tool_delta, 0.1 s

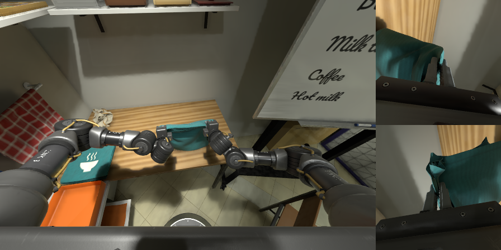R 110 539 480, -15 40 91, 7 92 -39, 7. L -136 539 442, -15 40 90, -7 -92 40, 8. Base. Head 0 49. Camera 829, 0 75 66, 100 0 0

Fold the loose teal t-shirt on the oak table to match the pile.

R512467509502500500497 L488533509498500500499 B500500500
